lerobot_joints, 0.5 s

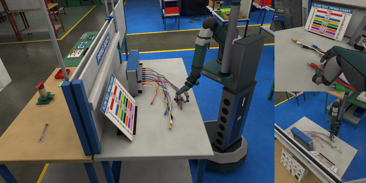R joints -90 38 131 -35 43, 25 497 29, -41 26 -87, 54 84 -1, 15, tips 18 26 106, 17 68 108, 6 44 74. Torso joints 680. Base. Camera -842 1355 964, 72 -41 -55, -54 -84 -9
{"j1.pos": -90.1, "j2.pos": 38.3, "j3.pos": 131.4, "j4.pos": -35.1, "j5.pos": 42.9, "grip.pos": 16, "thumb_x.pos": 17.6, "thumb_y.pos": 25.6, "thumb_z.pos": 106.4, "index_x.pos": 17.5, "index_y.pos": 68.1, "index_z.pos": 107.7, "middle_x.pos": 6.3, "middle_y.pos": 43.6, "middle_z.pos": 74.3, "t1.pos": 679.7, "forward.pos": 0.0, "left.pos": 0.0, "turn_left.pos": 0.0}

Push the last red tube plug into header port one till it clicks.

{"j1.pos": -91.3, "j2.pos": 40.7, "j3.pos": 128.0, "j4.pos": -34.6, "j5.pos": 42.5, "grip.pos": 8, "thumb_x.pos": 17.6, "thumb_y.pos": 30.4, "thumb_z.pos": 106.5, "index_x.pos": 17.4, "index_y.pos": 63.2, "index_z.pos": 107.8, "middle_x.pos": 5.3, "middle_y.pos": 43.6, "middle_z.pos": 74.3, "t1.pos": 679.7, "forward.pos": 0.0, "left.pos": 0.0, "turn_left.pos": 0.0}
